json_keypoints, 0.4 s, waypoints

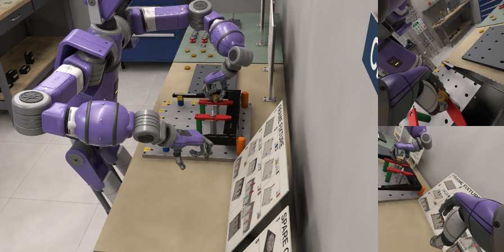R 393 -380 164, 14 10 -98, 80 57 17, 62, tips 15 8 124, 23 85 125, 6 85 126, -10 41 66. L 414 93 106, 0 0 -100, 95 -31 0, 22, tips 15 -28 124, 24 -65 125, 5 -65 125, -10 -43 56. Base. Camera 557 -1335 924, -15 82 -55, 99 14 -6
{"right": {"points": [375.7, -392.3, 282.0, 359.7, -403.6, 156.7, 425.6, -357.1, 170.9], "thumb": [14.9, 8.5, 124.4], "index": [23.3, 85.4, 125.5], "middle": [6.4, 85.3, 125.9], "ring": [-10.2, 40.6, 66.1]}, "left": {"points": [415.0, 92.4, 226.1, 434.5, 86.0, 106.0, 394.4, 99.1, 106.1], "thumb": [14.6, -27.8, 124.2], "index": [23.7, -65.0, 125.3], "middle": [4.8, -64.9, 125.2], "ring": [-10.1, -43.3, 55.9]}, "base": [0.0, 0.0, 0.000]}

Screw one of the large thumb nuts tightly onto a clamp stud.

{"right": {"points": [375.4, -391.9, 282.1, 359.7, -403.2, 156.8, 425.2, -356.8, 170.9], "thumb": [14.9, 8.3, 124.5], "index": [23.4, 85.2, 125.5], "middle": [6.4, 85.1, 125.8], "ring": [-10.2, 40.6, 66.2]}, "left": {"points": [414.1, 92.8, 225.9, 436.5, 85.9, 105.8, 390.9, 99.8, 105.9], "thumb": [15.6, -25.8, 124.5], "index": [23.8, -69.3, 125.4], "middle": [4.8, -67.3, 125.4], "ring": [-10.0, -42.9, 55.9]}, "base": [-0.2, 0.0, 0.000]}
